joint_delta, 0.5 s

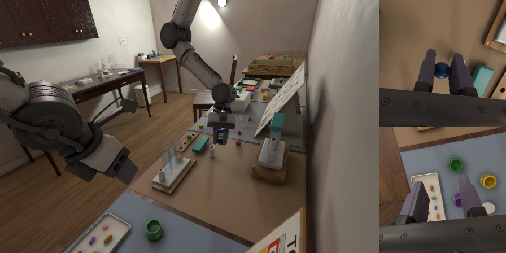R joints -44 73 -45 122 17 -21 152, 8 -313 224, -1 42 -91, 100 2 0, 46. L joints -39 0 -17 97 15 -50 104, 84 57 90, 7 -41 -91, -99 -17 0, 23. Torso joints 669. Base. Camera 295 -486 470, -47 75 -47, 87 49 -8

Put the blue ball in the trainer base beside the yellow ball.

L396472399612384439477496 B500500500
